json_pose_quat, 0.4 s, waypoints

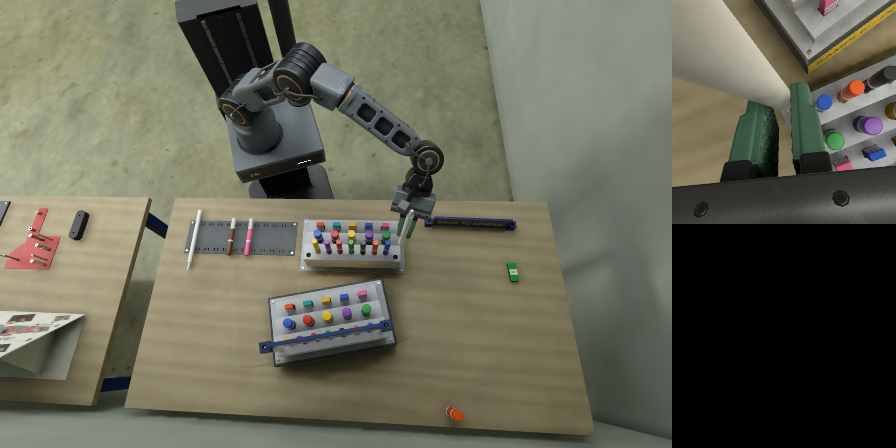R 570 320 1126, 59 -39 -71, -55 -84 0, 13. Base. Camera 834 122 1934, -38 4 -92, 26 96 -6
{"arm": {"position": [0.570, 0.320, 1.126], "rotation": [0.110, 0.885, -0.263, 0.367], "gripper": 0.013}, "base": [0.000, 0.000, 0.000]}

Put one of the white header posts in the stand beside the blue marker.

{"arm": {"position": [0.570, 0.320, 1.104], "rotation": [0.106, 0.884, -0.266, 0.370], "gripper": 0.000}, "base": [0.000, 0.000, 0.001]}
